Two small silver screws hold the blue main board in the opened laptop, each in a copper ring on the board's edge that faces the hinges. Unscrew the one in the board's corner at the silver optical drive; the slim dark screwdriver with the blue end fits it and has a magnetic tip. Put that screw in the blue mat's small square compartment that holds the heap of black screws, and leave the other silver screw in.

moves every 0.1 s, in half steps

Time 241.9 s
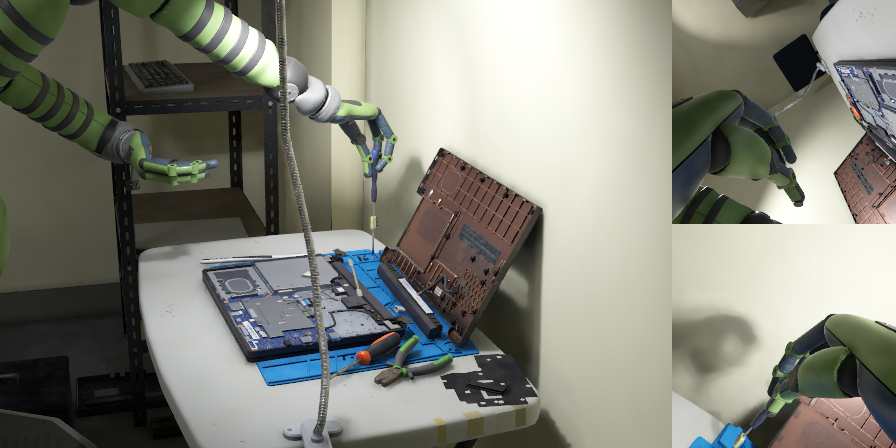C518 R515601652531594516581465547001t518533647i524548642m506550641e405511589 L443595632598500482518499598027t515480647i523438644m507438644e337539614

R497500506
R497500508
R496500509
R496500509
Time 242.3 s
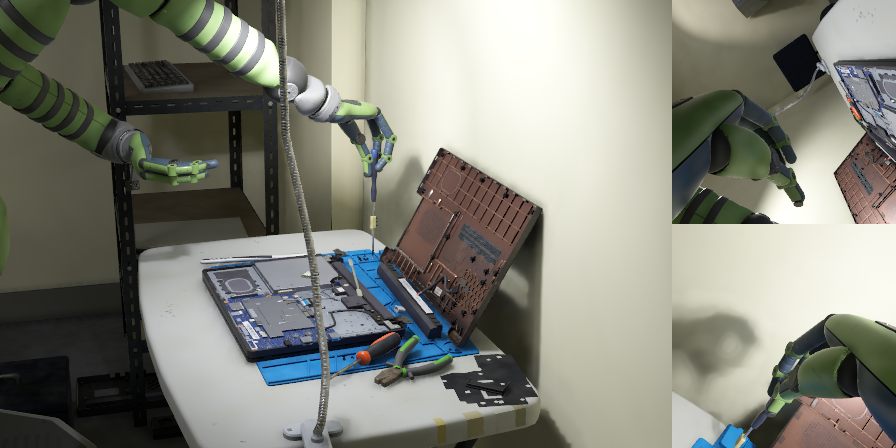C518 R515601653531594516581465547001t518533647i524548642m506550641e405511590 L443595632598500482518499598027t515480647i523438644m507438644e337539614

R496500509
hold
R497496506
R496494505
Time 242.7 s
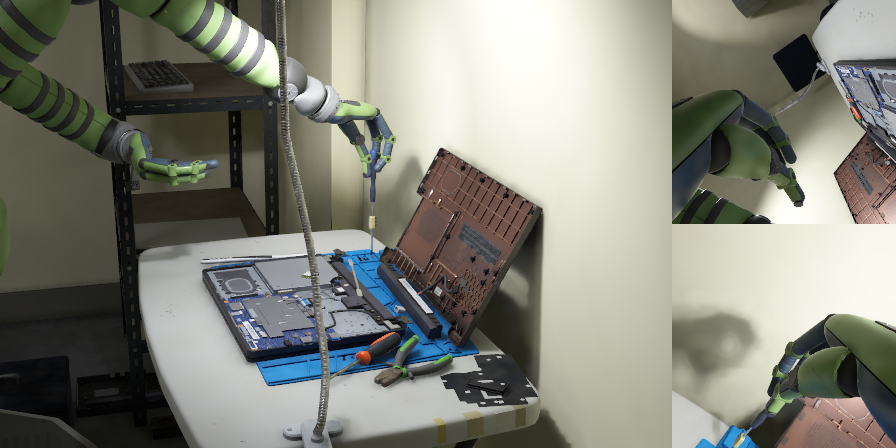C518 R515601654531594516581465547001t518533647i524548642m506550641e405511591 L443595632598500482518499598027t515480647i523438644m507438644e337539614

R497492504
R496486502
R498480501
R498472501
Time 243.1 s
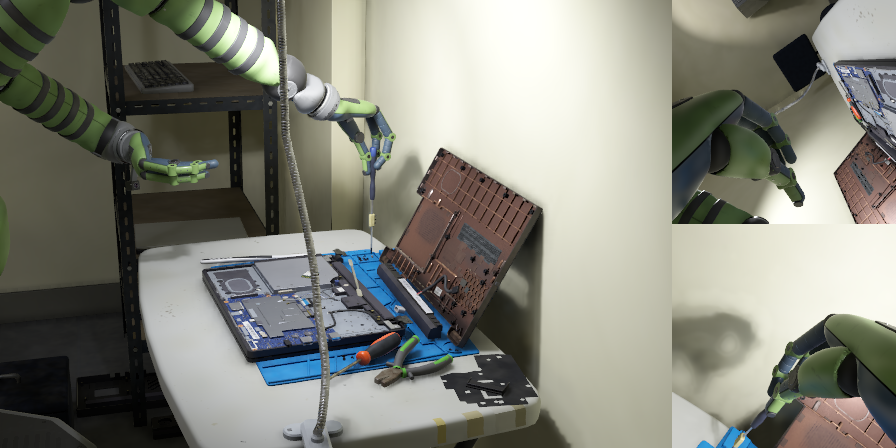C518 R514600654531594516581465547001t518533647i524548642m506550641e405510591 L443595632598500482518499598027t515480647i523438644m507438644e337539614

R498468501
R496472502
hold
hold
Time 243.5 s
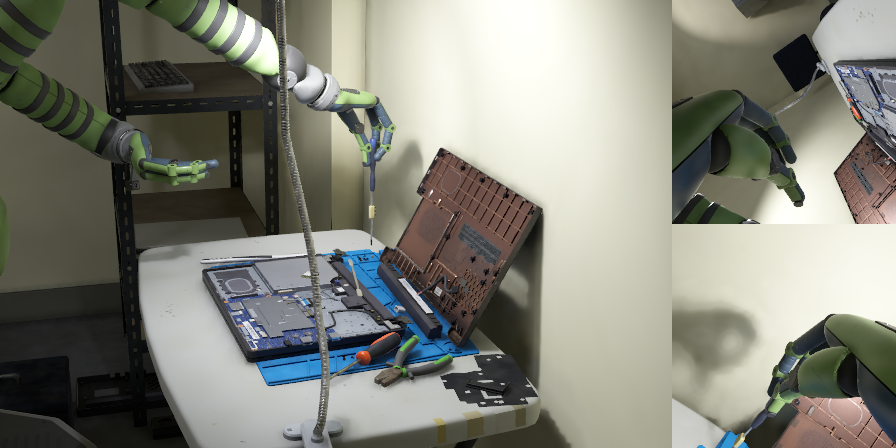C518 R514596654531594516581465547001t518533647i524548642m506550641e403509591 L443595632598500482518499598027t515480647i523438644m507438644e337539614

R498496501
hold
hold
R498476501 L500498504500502500500
R496452500500498500500 L505498509500506500500
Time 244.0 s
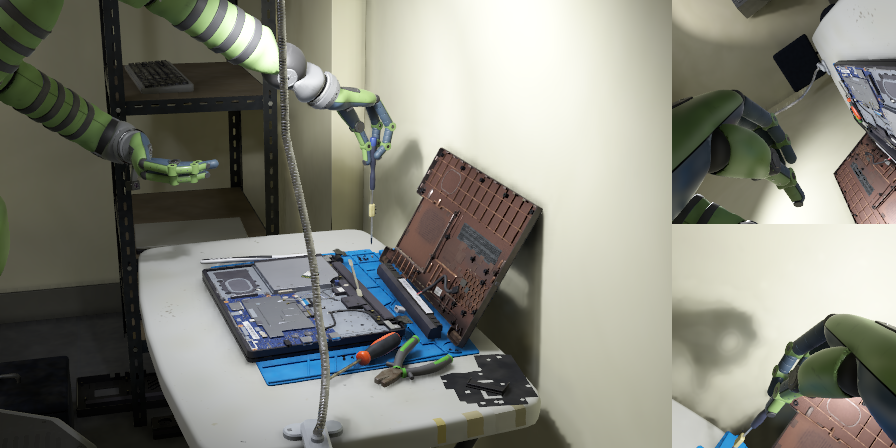C518 R515594654531594516581465547001t518533647i524548642m506550641e403508591 L443595632598500481519499598027t515480647i523438644m507438644e337539614

R477428490502494499500 L511498512500512500500
R452426473500490500500 L515498515499516498500
R426444453500484500500 L515498515500518500500
R406468441500478500500 L510500515500514500500
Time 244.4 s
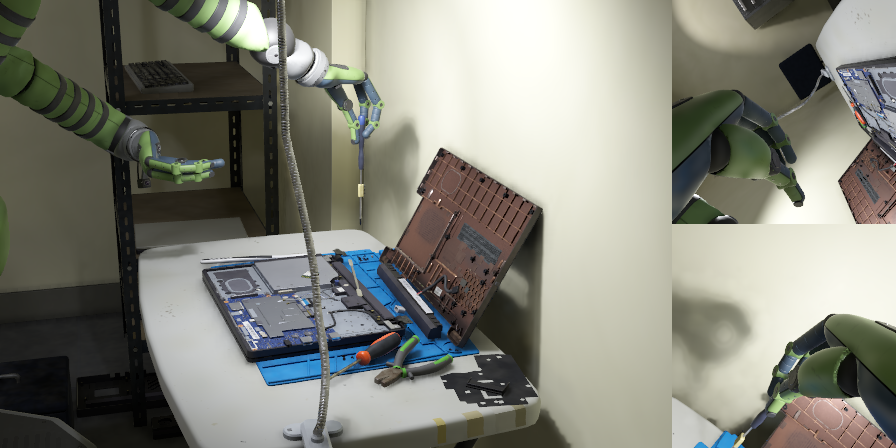C518 R507584650530594518578465551001t518533647i524548642m506550641e397503584 L445595633596500473527499596027t515480647i523438644m507438644e343540616

R397486436501476502500 L506498511500510500500
R394492436500474500500
R396494439500474500500e450496375
R399496440500474500500
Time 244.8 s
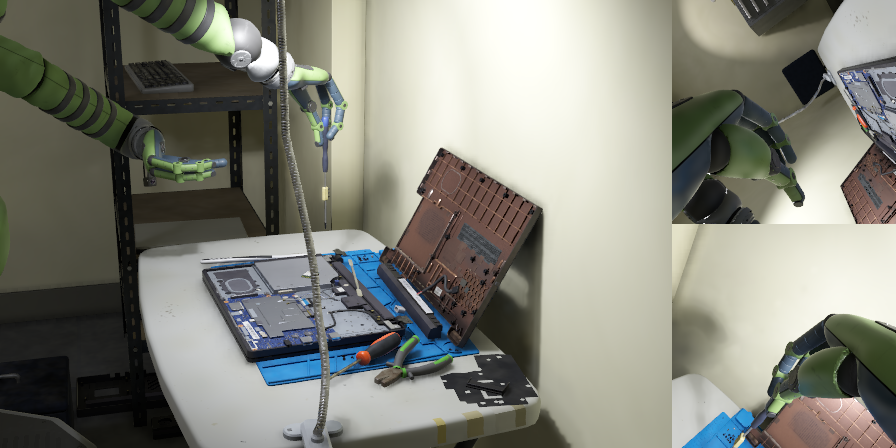C518 R491583640528594522571465561001t517533647i524548642m506550641e389500563 L446595634595500470530499595027t515480647i523438644m507438644e347541618

R402498443500476500500
R404498442501476502500e442500406
R407498443499478503500 L500498500
R415498450501480502500 L512498498
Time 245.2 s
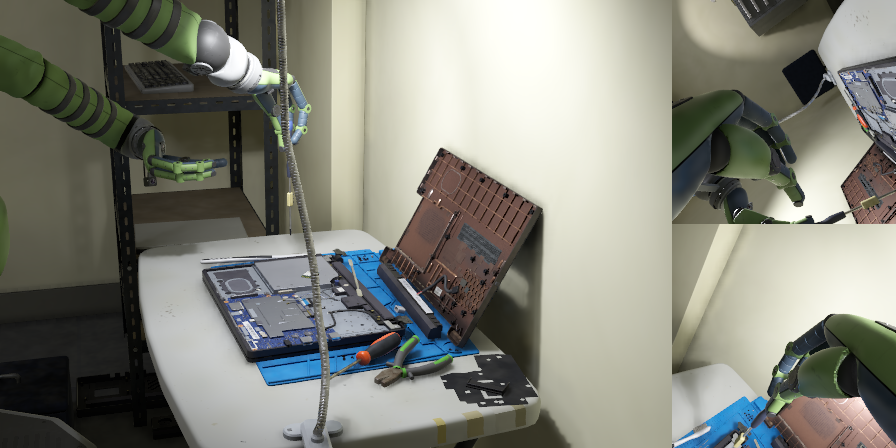C518 R476583630525594525563465570001t517533647i524548642m506550641e380500547 L446595634595500470530499595027t515480647i523438644m507438644e347541618

R426498457500482500500 L528500492
R449500472 L547500487e519512506
L559498483e524516508
L567498481
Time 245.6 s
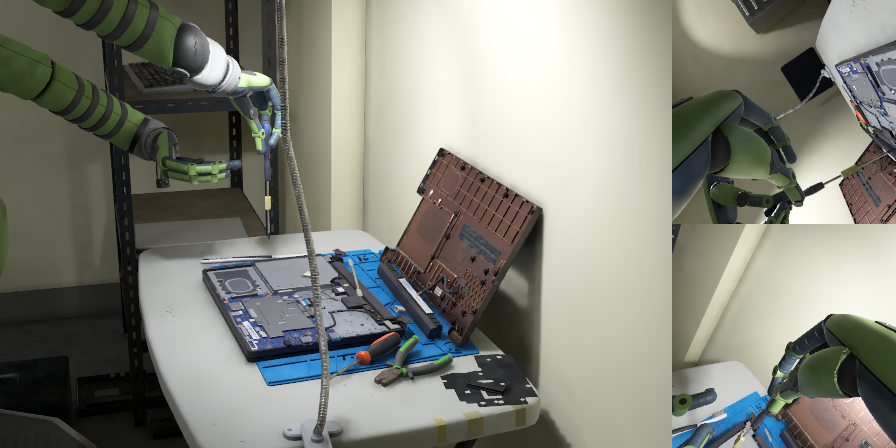C518 R469583626523594527558465573001t517533647i524548642m506550641e373500540 L452595632595500470530499595027t515480647i523438644m507438644e350542619

L566498479
L560498480
R497498499 L551498485
L539498489
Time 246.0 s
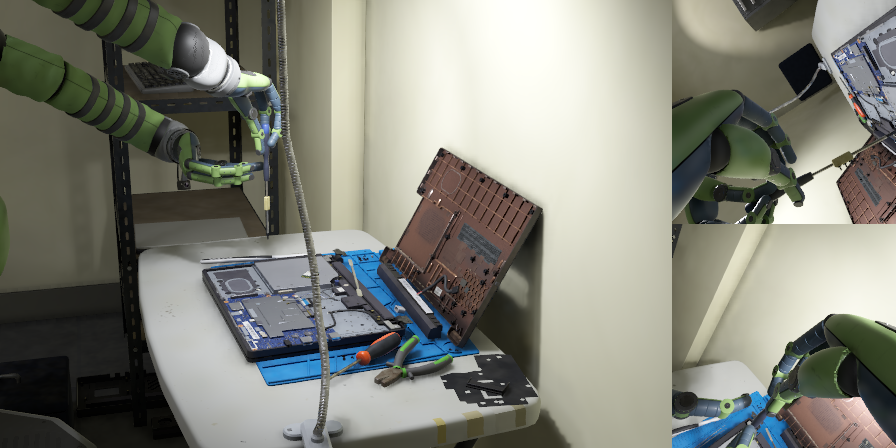C518 R468583626523594527558465574001t517533647i524548642m506550641e373500540 L463595629595500470530499595027t515480647i523438644m507438644e354544621

L529498491
L520498494
L514498497
L506498499
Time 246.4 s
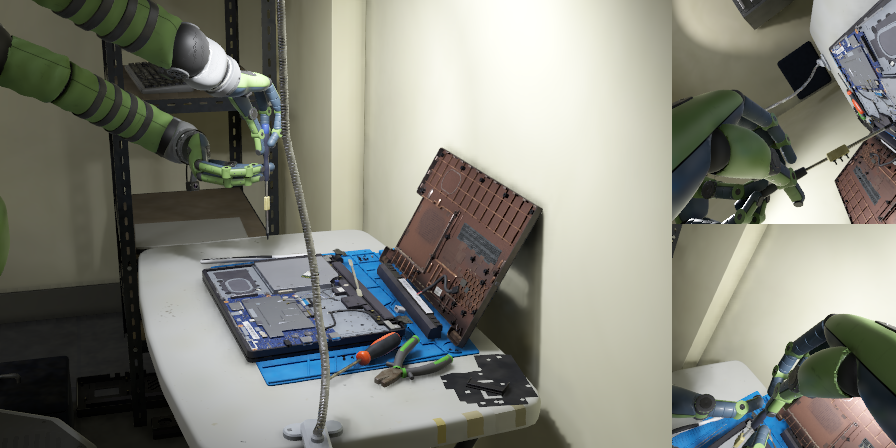C518 R468583626523594527558465574001t517533647i524548642m506550641e373500540 L467595627595500470530499595027t515480647i523438644m507438644e356545622

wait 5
L496496502
hold
hold
Lt500495500i500505500m499505500
hold
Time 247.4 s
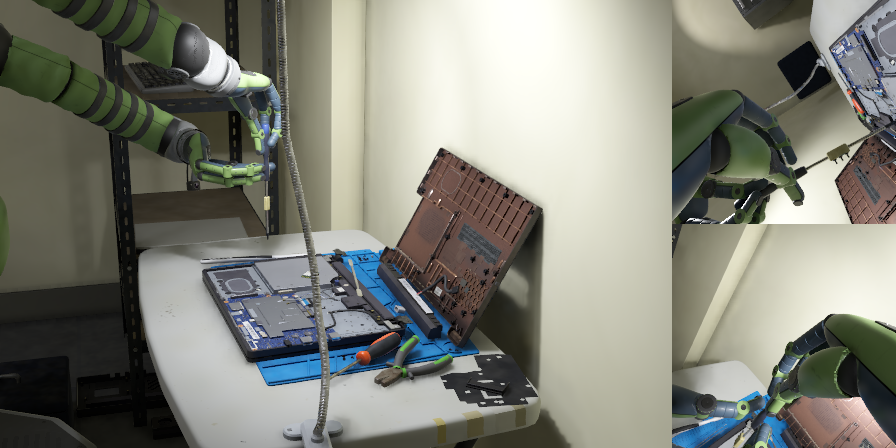C518 R468583626523594527558465574001t517533647i524548642m506550641e373500540 L467595627595500470530499595021t515477647i523441644m506441644e356545622

Lt500495500i500505500m500505500
Lt500495500i500505500m500505500
Lt500495500i500505500m500505500
Lt500496500i500505500m500505500
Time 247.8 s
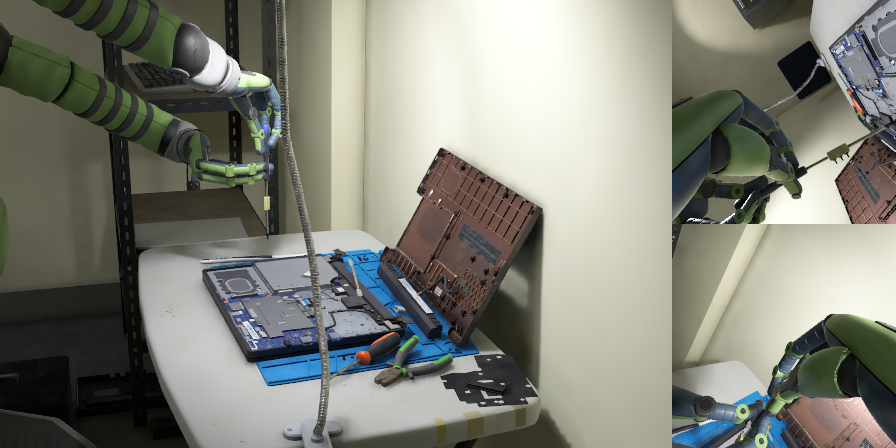C518 R468583626523594527558465574001t517533647i524548642m506550641e373500540 L467595627595500470530499595010t515472647i523447644m506447644e356545622

Lt500496500i500505500m500505500
Lt500501500i500501500m500501500
Lt500496500i500503498m500501499
L498498501t501491500i499505497m500502498
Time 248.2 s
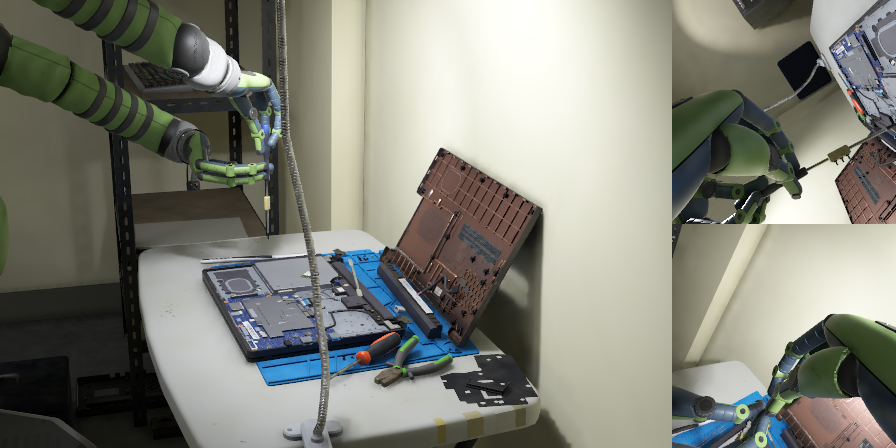C518 R468583626523594527558465574001t517533647i524548642m506550641e373500540 L467595627595500470530499595008t515472647i523449644m506449644e356545622

Lt501488500i499506497m500503498
hold
Li499506497m500503498
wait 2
Rt500507500i498495498m500496499
Rt500501500i500499500m500499500
Rt500499500i500501500m500501500
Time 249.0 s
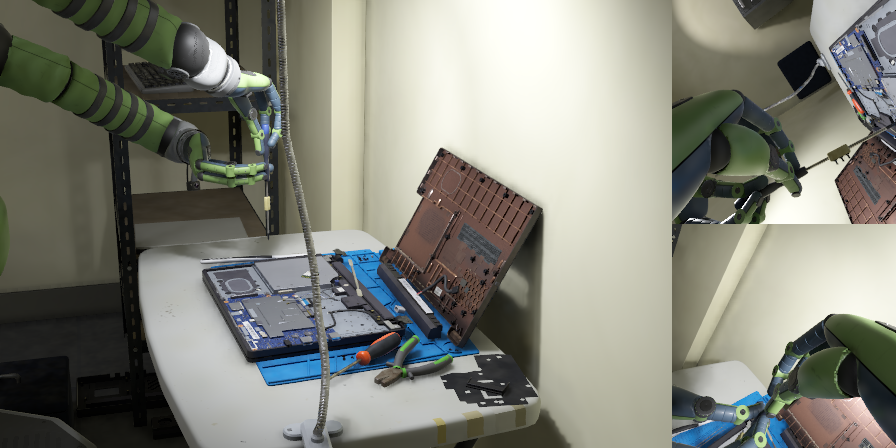C518 R468583626523594527558465574003t518532647i524549642m506550642e373500540 L467595627595500470530500595006t515470647i524449643m506449643e356545622

Rt500499500i500502500m500502500
Rt500498500i500502499m500503499
Rt500497500i500502499
Rt499490500i501510500m501511501
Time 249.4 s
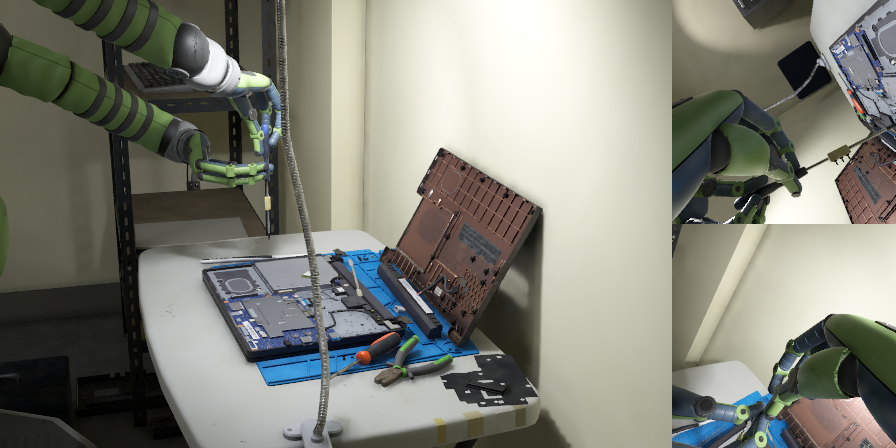C518 R468583626523594527558465574009t518529647i525552641m505554641e373500540 L467595627595500470530500595006t515470647i524449643m506449643e356545622

Rt498487500i499517502m501515502
Rt498489500i498514502m500513502
Ri498505501m500504501
Rm500499501
hold
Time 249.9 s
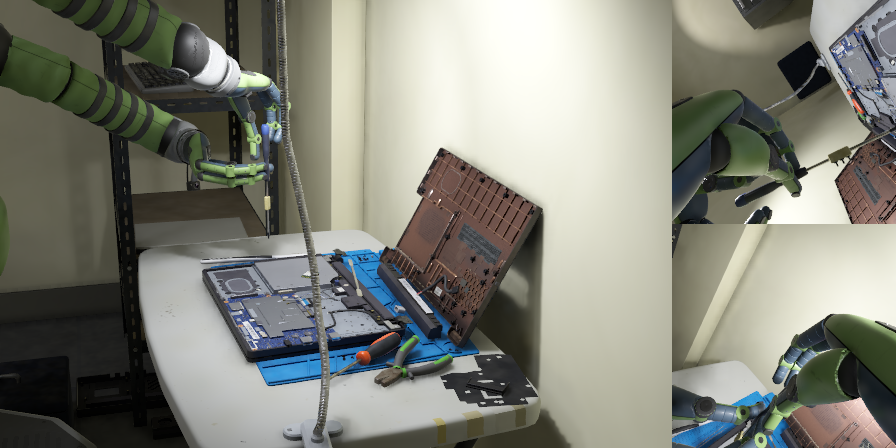C518 R468583626523594527558465574035t515516647i523566643m506566644e373500540 L467595627595500470530499595006t515470647i524449643m506449643e356545622

hold
hold
R498474501t499493499i500506500m500506500
R498448501t500488499i500512501m500512500
R496412497500498500500t500484498i500516500m500516500
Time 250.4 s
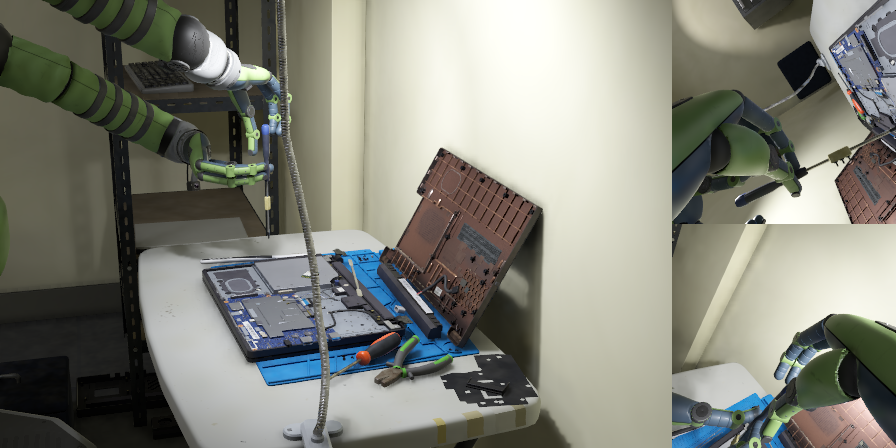C518 R468579626523594527558465574053t515507646i523575644m506575644e372498541 L467595627595500470530499595006t515470647i524449643m506449643e356545622

R493392490t500486498i500513500m500513500
R486398460
R478422423 L496498500498500501500
R471452393 L493498495497496506500
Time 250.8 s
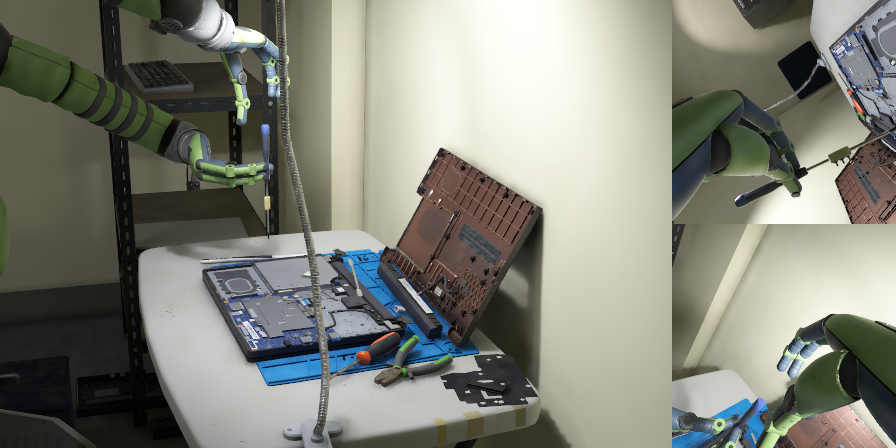C518 R466565618523594527558465574074t515496644i523585644m506585644e361491547 L467595627595500470530500595006t515470647i524449643m506449643e356545622

R467474380500502500500 L487498489494490514500
R459490375501506497500 L478496480491484525500e456466489
R452498374504512495500 L474498475486480534500e442452488
R446504375507520492500e428470565 L469496471484476538500
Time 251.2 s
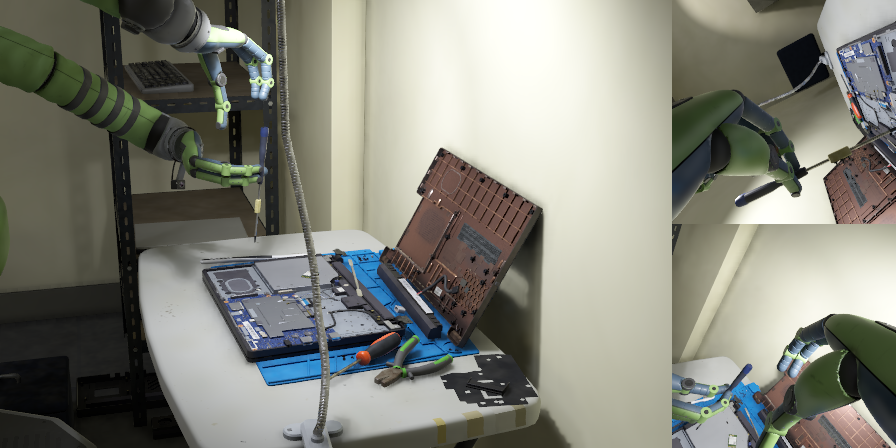C518 R461563598525593527560463571075t515496644i523585644m506585644e348485556 L464596624597512478521509597006t515470647i524449643m506449643e350540620

R442508377508526489500 L470498468483474541500
R441512378509530486500 L470498468481474541500
R438512377509532486500 L470496468481474541500
R438514377509532486500 L468498469481476541500t502490499i498505498m500503499
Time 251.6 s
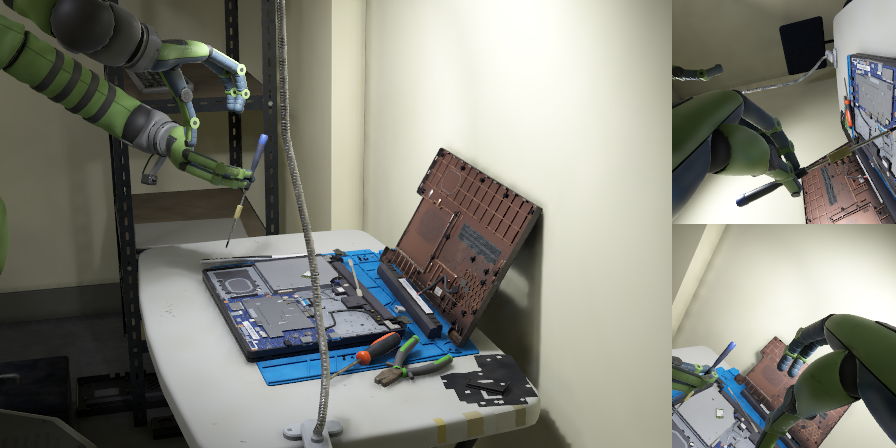C518 R452565578536589527567455559075t515496644i523585644m506585644e338482565 L460597620594532490504522598006t515470647i524449643m506449643e340530620

R438514377509532486500 L470496468483476541500e443442516
R439514378509532486500 L470498468483476541500e449444520
R439514378509532486500 L473496469483474541500e454446524
R439514378509532486500 L474496471483474541500t501490499i499506498m499504499e462444531
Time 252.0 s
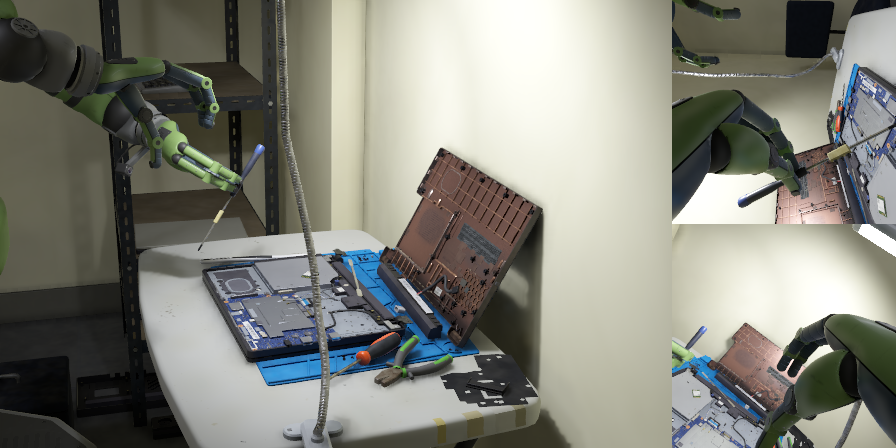C518 R443567558547585525572447544075t515496644i523585644m506585644e333481570 L455598615586552498485530594005t516469646i522450643m506449643e332521623

R437514379509532486500 L474496471484474542500e469444536
R437514379509532486500 L474498473482474543500
R441514382509532486500 L474498471481476541500
R446514397508528489500 L475498470481476541500
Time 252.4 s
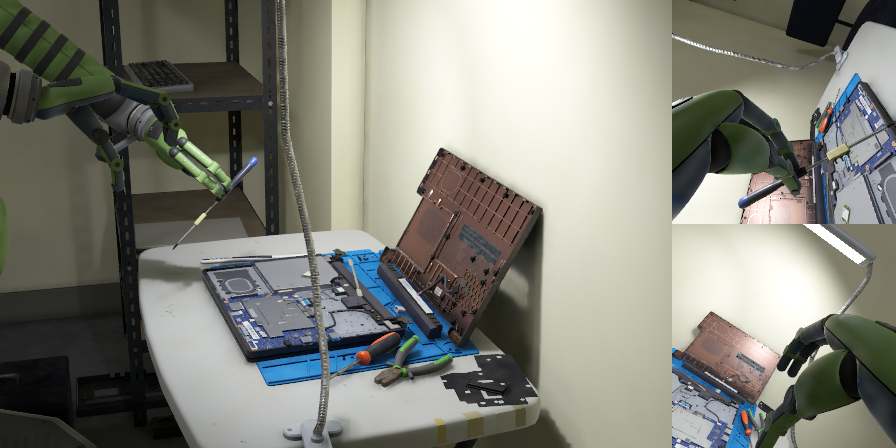C518 R434569539558579520574439527075t515496644i523585644m506585644e333481569 L451599611571570503464533588004t515468646i523450643m506449644e328512630

R457510417506524490500 L476498472483474541500
R472506447 L476498472483474541500
L475500474485472540500
L476502472485470537500
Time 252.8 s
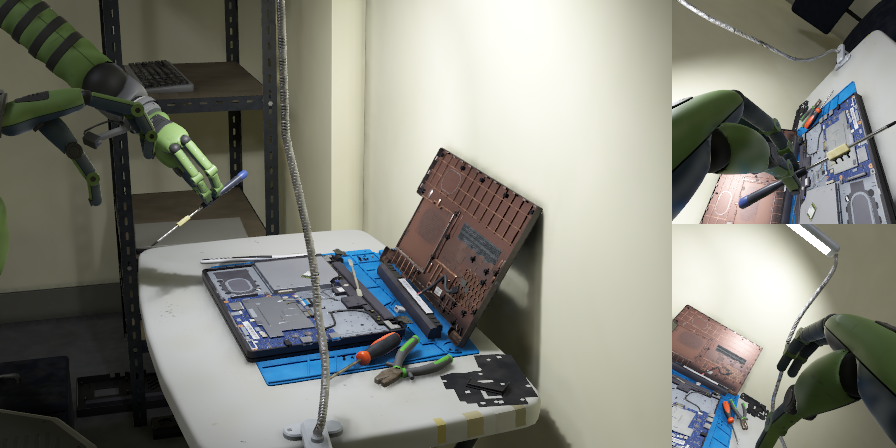C518 R430570529562577516574436520075t515496644i523585644m506585644e334481567 L446601606553585505445530578004t515468646i523450643m506449644e329504639

L476506472486466534500
L476510472489462531500
L476512472491460530500
L476514472492458529500
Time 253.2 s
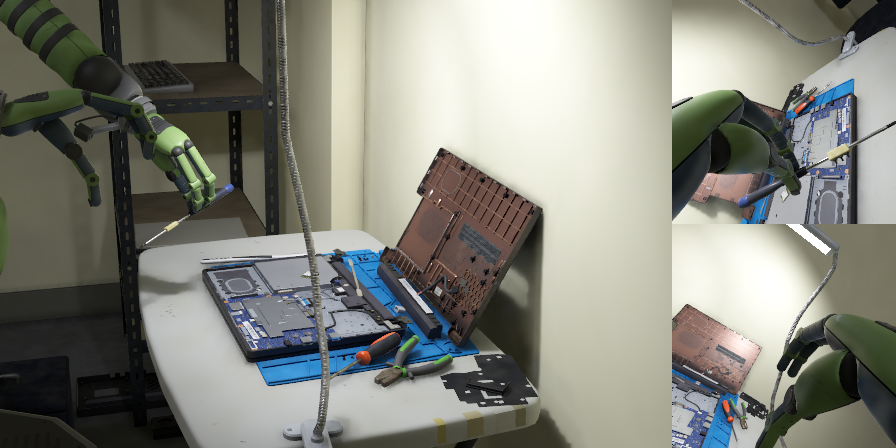C518 R430570529562577516574436520075t515496644i523585644m506585644e334481567 L442603602536593509426523563004t515468646i523450643m506449644e331502643

L476514472492458529500
L477516474494458528500
L477516474494458528500
L480520474493456526500
